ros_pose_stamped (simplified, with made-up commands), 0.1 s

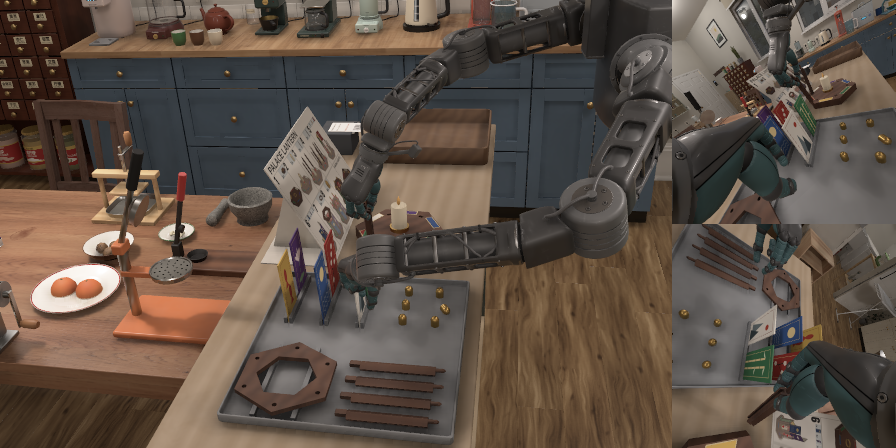R 586 94 196, -2 -44 -90, 63 69 -36, 4, tips 15 37 124, 23 54 126, 6 56 124, -10 43 56. L 569 370 152, 0 -20 -98, -50 85 -17, 11, tips 15 -29 125, 15 -65 125, 6 -43 74, -10 -40 66. Base. Camera 434 1578 988, 13 -87 -48, -99 -11 -7
right_pose: {position: {x: 0.5863, y: 0.0936, z: 0.1956}, orientation: {x: 0.328, y: 0.917, z: -0.218, w: 0.068}}
right_gripper: {position: 0.0036}
right_thumb: {thumb_x: 0.0151, thumb_y: 0.0366, thumb_z: 0.1242}
right_index: {index_x: 0.0235, index_y: 0.0545, index_z: 0.1260}
right_middle: {middle_x: 0.0060, middle_y: 0.0559, middle_z: 0.1244}
right_ring: {ring_x: -0.0098, ring_y: 0.0429, ring_z: 0.0556}
left_pose: {position: {x: 0.5693, y: 0.3702, z: 0.1522}, orientation: {x: 0.256, y: -0.961, z: 0.097, w: 0.026}}
left_gripper: {position: 0.0107}
left_thumb: {thumb_x: 0.0150, thumb_y: -0.0285, thumb_z: 0.1248}
left_index: {index_x: 0.0152, index_y: -0.0651, index_z: 0.1253}
left_middle: {middle_x: 0.0063, middle_y: -0.0434, middle_z: 0.0741}
left_ring: {ring_x: -0.0104, ring_y: -0.0403, ring_z: 0.0657}
base: {forward: 0.0000, left: 0.0000, turn_left: 0.000}

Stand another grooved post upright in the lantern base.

right_pose: {position: {x: 0.5864, y: 0.0933, z: 0.1946}, orientation: {x: 0.328, y: 0.917, z: -0.217, w: 0.068}}
right_gripper: {position: 0.0000}
right_thumb: {thumb_x: 0.0184, thumb_y: 0.0525, thumb_z: 0.1184}
right_index: {index_x: 0.0216, index_y: 0.0441, index_z: 0.1219}
right_middle: {middle_x: 0.0057, middle_y: 0.0500, middle_z: 0.1218}
right_ring: {ring_x: -0.0098, ring_y: 0.0430, ring_z: 0.0555}
left_pose: {position: {x: 0.5800, y: 0.3861, z: 0.1143}, orientation: {x: 0.138, y: -0.984, z: 0.065, w: -0.091}}
left_gripper: {position: 0.0110}
left_thumb: {thumb_x: 0.0149, thumb_y: -0.0286, thumb_z: 0.1248}
left_index: {index_x: 0.0151, index_y: -0.0648, index_z: 0.1253}
left_middle: {middle_x: 0.0064, middle_y: -0.0437, middle_z: 0.0742}
left_ring: {ring_x: -0.0104, ring_y: -0.0402, ring_z: 0.0656}
base: {forward: 0.0000, left: 0.0001, turn_left: 0.000}
